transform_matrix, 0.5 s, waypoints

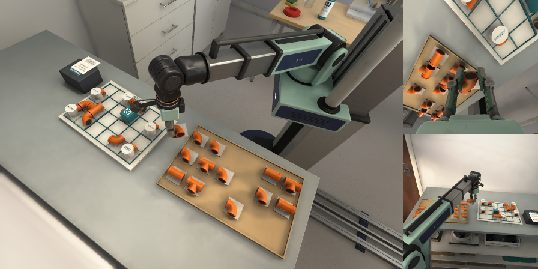R 513 463 140, -1 0 -100, 47 -88 -1, 30. Base. Camera 361 837 711, 6 -56 -83, -96 -25 10
matrix: 0.882 0.470 -0.006 0.513 0.470 -0.882 0.003 0.463 -0.004 -0.006 -1.000 0.140; gripper: 0.030
base: 0.000 0.000 0.000

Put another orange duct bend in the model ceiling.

matrix: 0.498 0.867 0.001 0.720 0.867 -0.498 0.002 0.412 0.002 0.000 -1.000 0.128; gripper: 0.018
